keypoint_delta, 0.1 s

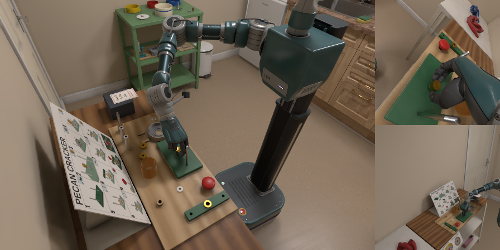R -24 691 577, -2 100 0, 56 1 -83, 26, tips 15 27 124, 24 67 125, 7 68 125, -10 43 56, -22 42 51. Base. Camera 746, 1 70 71, 100 -2 0

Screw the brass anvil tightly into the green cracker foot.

R500500500480501487523501511t500497501i499506500m500505500r500497505l501498505 B500500500
